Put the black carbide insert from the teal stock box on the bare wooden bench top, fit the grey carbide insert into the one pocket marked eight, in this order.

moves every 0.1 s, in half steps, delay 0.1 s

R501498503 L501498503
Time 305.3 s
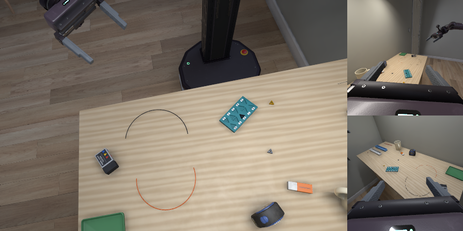C565 R451599343570550449440503420110e420572457 L605593364417507444445511583110e664626470

R506500500
R516504498501504503500
R533514494505508504500 L501500503
R549522490509510506487
R568530487511514509500
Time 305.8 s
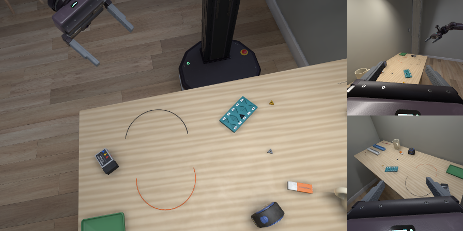C565 R456601341567553447436504423103e420572457 L605593364417507444445511583110e664626470

R583538482515518510487
R592540481515520510500
R593542479515520510487
R592542481516520513500
R592542481516520513486
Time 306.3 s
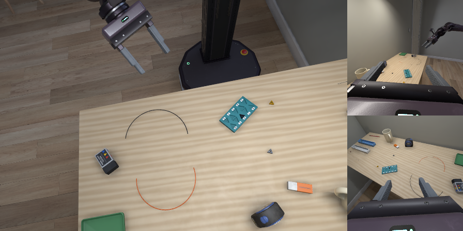C565 R480612336551566446424507436072e418574447 L605593364417507444445511583110e664626470

R592542481515520510500
R592542481515520510487
R592542481516520513500e542556338
R592542481516520513487e567546340
R594538482514520512500e586522352
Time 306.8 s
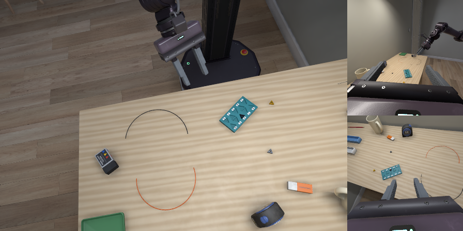C565 R505624330533579449412506452038e422587410 L605593364417507444445511583110e664626470

R595542485517520511486e594494370
R591542483517518511500e599464389
R586546481516518513500e607452406
R576554479518516514500e604454426
R561566477521512511500e599462443
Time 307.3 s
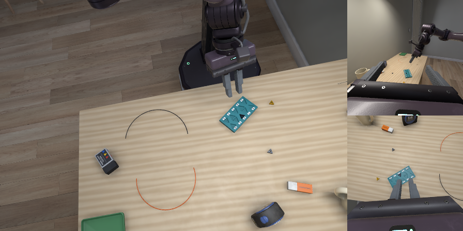C565 R530637324515590458405502469018e447583377 L606593364417507444445511583110e664626470

R541570478522508509500e580470461
R524568479521504506500e564478474
R511552483516502504500e547484485
R503534488510500502500e532490491
R500516496504500500500
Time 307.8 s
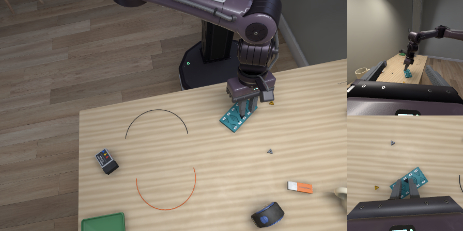C565 R538654318506597475403499475018e468575367 L606593364417507444445511583110e664626470

hold
hold
hold
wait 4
R497498503
hold
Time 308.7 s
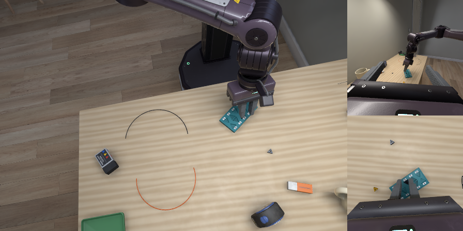C565 R538655317506597476403500475018e469575366 L606593364417507444445511583110e664626470

hold
R497500501
R497508501
R497518501
R497524501
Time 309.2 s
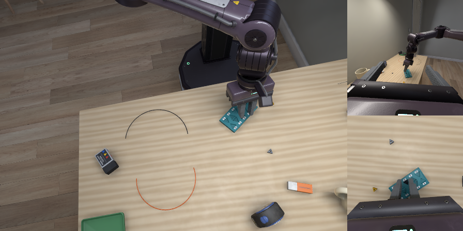C565 R538657318506597476403500475018e469575366 L606593364417507444445511583110e664626470

R498526499
R496522500
R497514501
R497504501
hold
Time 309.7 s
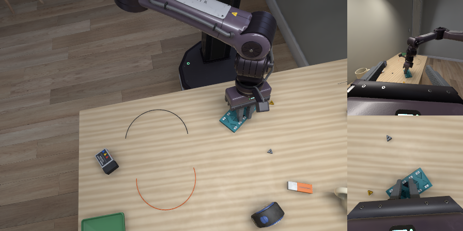C565 R538662317506597476403500475018e470578366 L606593364417507444445511583110e664626470

R497500501500500500497
hold
hold
hold
R497500503500500500497
hold
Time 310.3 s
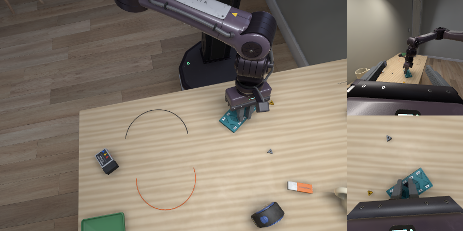C565 R538662317506597476403500475013e470578366 L606593364417507444445511583110e664626470

R499498502500500500497
R499498502
hold
hold
R497492501
R498482499
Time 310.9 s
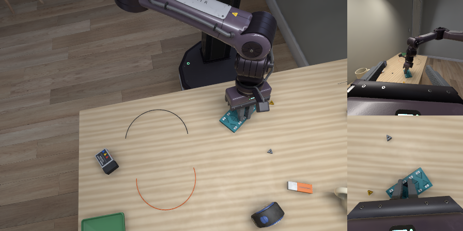C565 R538662317506597476403500475013e470578366 L606593364417507444445511583110e664626470

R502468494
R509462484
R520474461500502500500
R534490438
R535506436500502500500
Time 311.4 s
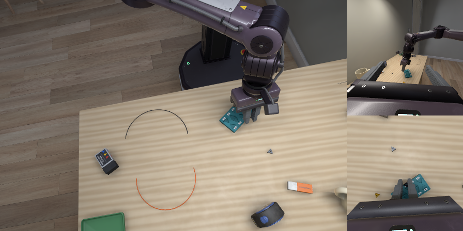C565 R541655311506597476403500476013e474575365 L606593364417507444445511583110e664626470

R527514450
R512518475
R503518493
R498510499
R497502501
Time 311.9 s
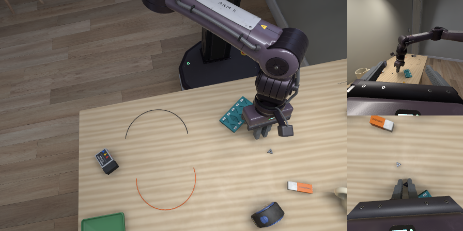C565 R547660301505597477403500477013e486578363 L606593364417507444445511583110e664626470

hold
hold
R498506504
R497514503
R497516503
R497512501500500500511
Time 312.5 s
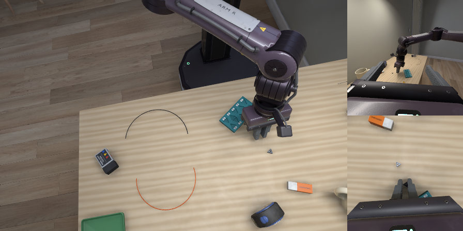C565 R547661302505597476403500477013e486579363 L606593364417507444445511583110e664626470

R499506502
hold
hold
hold
hold
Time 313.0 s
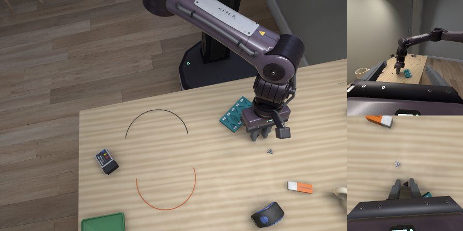C565 R547663302505597477403500477024e486580363 L606593364417507444445511583110e664626470

R497490501
R498478499498500499500
R506468485493500497500
R515464469488502497500
R524478456483504495500
R527494449480502496500
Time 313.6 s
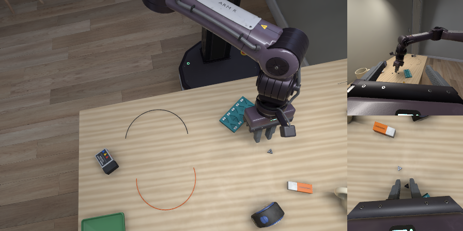C565 R548658298506596472403500477024e487577363 L606593364417507444445511583110e664626470

R519502458484502498500
R512502477488502497500
R504500491
hold
hold
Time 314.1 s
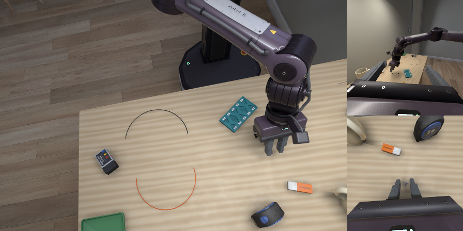C565 R554657289508591460402499479024e491579362 L606593364417507444445511583110e664626470

hold
R497506503
R497514503
R497522503
R497522501
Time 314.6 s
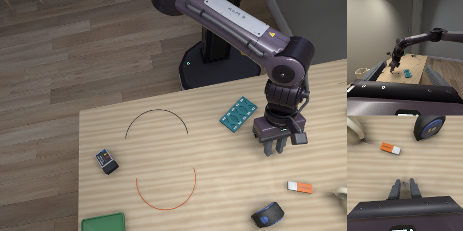C565 R553659289508591460402500479024e491580362 L606593364417507444445511583110e664626470

R497516501
R498510504
R498504504
hold
hold
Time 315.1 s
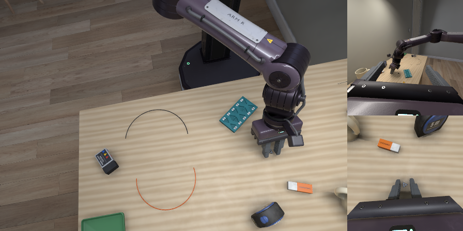C565 R553663289508591460402499479024e492582362 L606593364417507444445511583110e664626470

R497498501501500498497
hold
hold
hold
hold
R499498502500500500497
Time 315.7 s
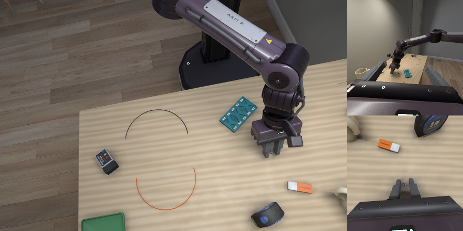C565 R553663289509591461402500479021e491582362 L606593364417507444445511583110e664626470

hold
R497498503500500500497
R497498503
R497498501498500499497
hold
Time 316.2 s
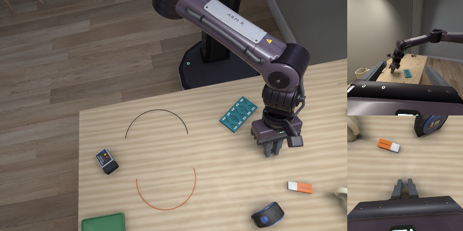C565 R553663289509592461402500479015e491582362 L606593364417507444445511583110e664626470

R497498503500500500497
hold
R499498502
hold
hold
hold
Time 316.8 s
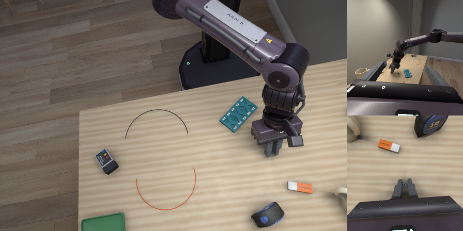C565 R553663289509591460402500479013e491582362 L606593364417507444445511583110e664626470

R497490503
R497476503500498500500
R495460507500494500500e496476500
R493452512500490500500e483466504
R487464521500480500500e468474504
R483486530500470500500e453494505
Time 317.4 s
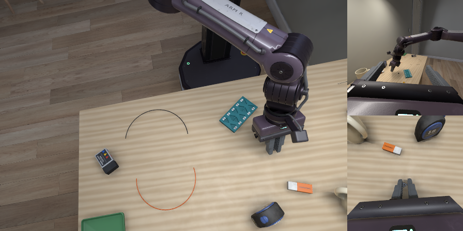C565 R553656290510591460403500475013e489577363 L606593364417507444445511583110e663626470

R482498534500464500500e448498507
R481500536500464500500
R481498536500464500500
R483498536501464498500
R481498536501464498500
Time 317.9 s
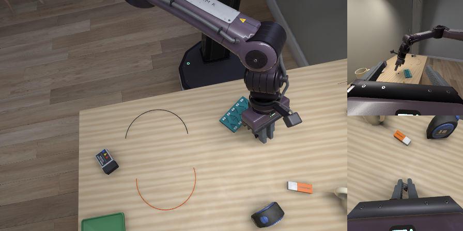C565 R549654298522591465416499446013e474575365 L606593364417507444445511583110e664626470

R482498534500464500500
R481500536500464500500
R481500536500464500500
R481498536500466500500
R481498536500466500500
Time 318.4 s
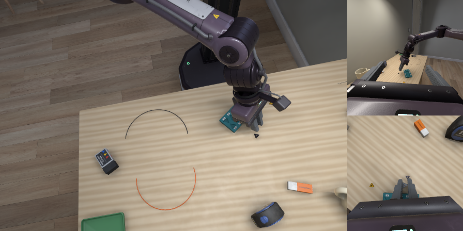C565 R544654308532591475439499420013e463574369 L606593364417507444445511583110e664626470

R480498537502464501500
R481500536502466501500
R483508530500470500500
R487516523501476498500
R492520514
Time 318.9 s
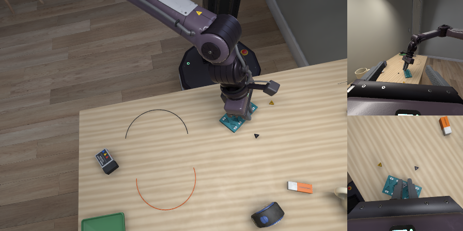C565 R539655317538591486468499405013e456573372 L606593364417507444445511583110e664626470

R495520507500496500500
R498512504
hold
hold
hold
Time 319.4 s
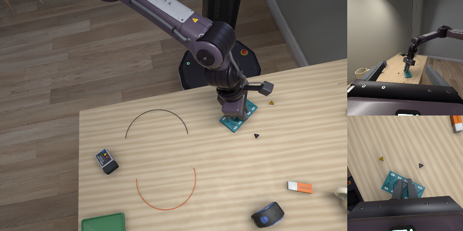C565 R538659318539591489473500404013e455575372 L606593364417507444445511583110e664626470

R500504500
R500512500
R499512502500502500500
R499508502
R499506502
hold
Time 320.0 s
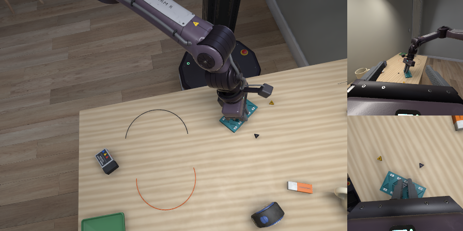C565 R539661318539591489472500404013e456576372 L606593364417507444445511583110e664626470

R497502501
hold
hold
hold
R499500502500500500506
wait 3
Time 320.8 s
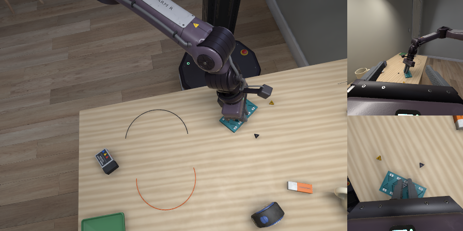C565 R539662318539591489472500404013e456576372 L606593364417507444445511583110e664626470

hold
hold
R498494504
R498486504
R497470501e501478503
R492450503e495472507
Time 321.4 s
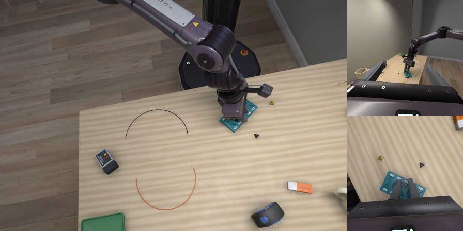C565 R539661318539591489472500404019e456576372 L606593364417507444445511583110e664626470

R483434506
R470422509
R466422510
R470432509
R477448508
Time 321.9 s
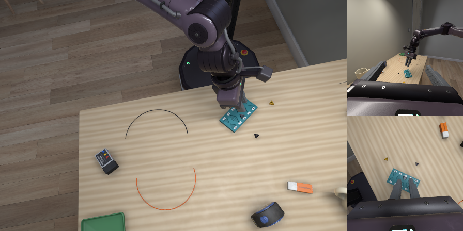C565 R533643320539591488472500404019e450568377 L606593364417507444445511583110e663626470

R485466505
R492482503
hold
hold
hold
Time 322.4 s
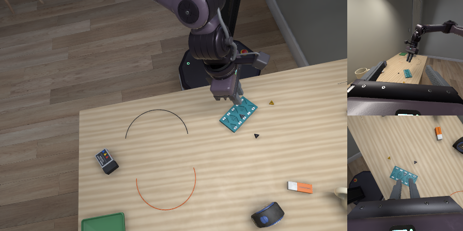C565 R530635321539591489472500404019e448565379 L606593364417507444445511583110e664626470

hold
hold
hold
hold
hold
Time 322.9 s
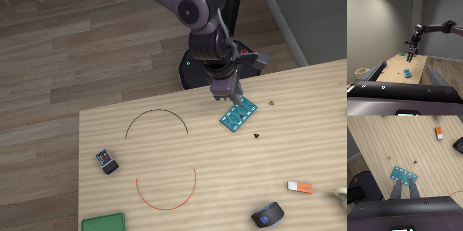C565 R530635321539591489472500404019e448565379 L606593364417507444445511583110e664626470

hold
hold
hold
hold
hold
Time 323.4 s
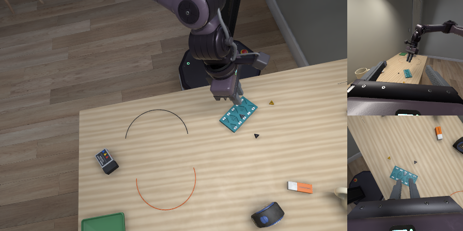C565 R530635321539591489472500404019e448565379 L606593364417507444445511583110e664626470

done
